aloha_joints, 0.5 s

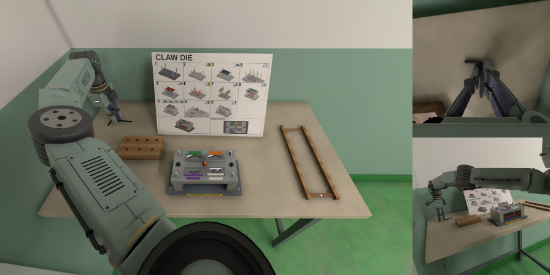R joints -54 99 109 43 70 84 -69, 802 391 17, 0 0 -100, 99 -12 0, 7. Torso joints 618. Base. Head 0 49. Camera 234 0 545, 66 0 -76, 0 -100 0
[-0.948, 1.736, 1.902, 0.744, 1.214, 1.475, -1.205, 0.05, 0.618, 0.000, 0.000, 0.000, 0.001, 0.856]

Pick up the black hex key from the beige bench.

[-1.142, 1.876, 1.815, 1.136, 1.185, 1.485, -1.061, 0.00, 0.618, 0.000, 0.000, 0.000, 0.001, 0.856]
